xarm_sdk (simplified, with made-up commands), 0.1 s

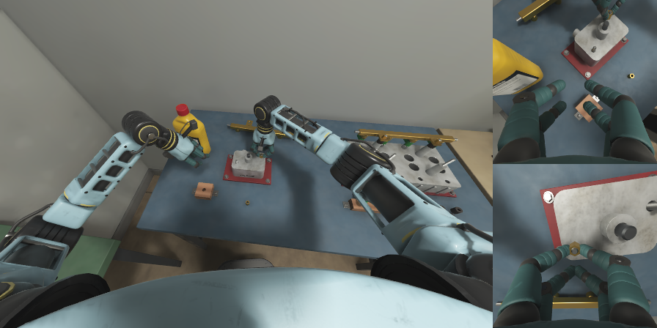R 562 -95 89, 0 0 -100, 29 96 -1, 7, tips 18 -12 129, 19 12 130, -19 5 130, -19 -4 130. L 489 145 176, 28 -38 -88, -81 -59 0, 26, tips 19 21 131, 19 -21 131, -19 -21 131, -19 21 131. Base. Head -3 56. Camera 126 -3 648, 56 -3 -83, -5 -100 0
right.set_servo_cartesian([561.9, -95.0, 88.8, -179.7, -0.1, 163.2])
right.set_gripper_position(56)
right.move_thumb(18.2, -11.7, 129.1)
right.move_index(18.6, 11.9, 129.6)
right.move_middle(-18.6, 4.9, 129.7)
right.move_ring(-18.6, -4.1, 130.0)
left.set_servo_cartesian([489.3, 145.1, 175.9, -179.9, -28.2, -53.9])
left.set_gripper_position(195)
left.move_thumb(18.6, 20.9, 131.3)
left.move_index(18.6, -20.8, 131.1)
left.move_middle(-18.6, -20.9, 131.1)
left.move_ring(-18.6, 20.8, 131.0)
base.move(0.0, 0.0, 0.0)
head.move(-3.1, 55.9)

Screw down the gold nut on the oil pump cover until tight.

right.set_servo_cartesian([561.2, -97.2, 89.1, -179.6, -0.1, 155.7])
right.set_gripper_position(0)
right.move_thumb(19.0, 15.9, 111.3)
right.move_index(18.6, -29.4, 96.0)
right.move_middle(-18.6, -33.9, 93.9)
right.move_ring(-18.6, 34.9, 93.0)
left.set_servo_cartesian([489.4, 145.1, 175.8, -179.8, -28.2, -53.9])
left.set_gripper_position(196)
left.move_thumb(18.6, 21.3, 130.5)
left.move_index(18.6, -21.3, 130.7)
left.move_middle(-18.6, -20.8, 131.4)
left.move_ring(-18.6, 20.7, 131.3)
base.move(0.1, 0.1, 0.0)
